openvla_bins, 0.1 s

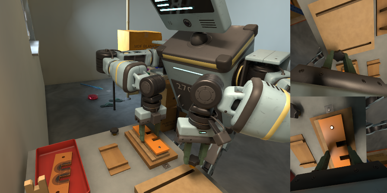R 17 154 677, -4 92 38, 87 -15 47, 55. L 136 177 484, -5 92 39, -100 -5 -1, 30. Base. Camera 453, 4 -92 -38

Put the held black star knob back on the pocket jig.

128 129 128 128 128 128 102 128 128 128 128 128 128 48 128 128 128
